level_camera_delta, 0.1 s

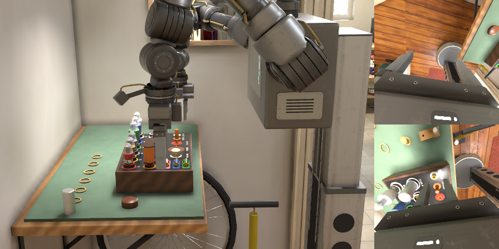R -38 487 1735, 0 100 0, 100 0 0, 33. L -61 371 1021, 0 100 0, -1 0 100, 110. Base. Camera 644, 0 29 96, 100 2 0

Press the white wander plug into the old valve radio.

R509523553500500500500 L500500501500500500500
